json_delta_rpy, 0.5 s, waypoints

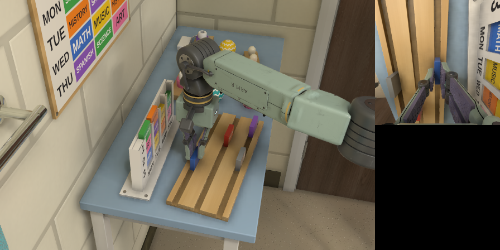R 674 224 50, 0 0 -100, 100 5 0, 11. Base. Camera 393 966 757, 30 -72 -62, -92 -39 1

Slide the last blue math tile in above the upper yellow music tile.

{"arm": {"position": {"x": 0.7, "y": -0.2, "z": 58.7}, "rotation": {"roll": 0.0, "pitch": -0.2, "yaw": -7.1}, "grip": 0.00}, "base": {"forward": -0.3, "left": -0.3, "turn_left": 0.0}}
